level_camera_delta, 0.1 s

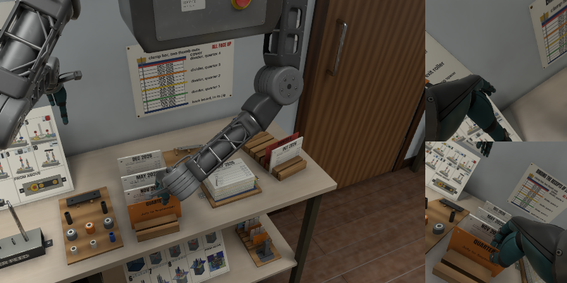R -148 806 762, -13 99 10, -30 -13 94, 9, tips 15 35 124, 23 59 125, 6 59 126, -10 40 66. L -464 620 955, 0 100 0, 39 0 -92, 96, tips 15 12 123, 21 -106 124, 4 -106 125, -13 -107 122. Base. Camera 915, 0 61 79, 100 0 0

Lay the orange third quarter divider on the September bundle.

R501504499500500500500t500500500r500500500 L500500500 B500500500
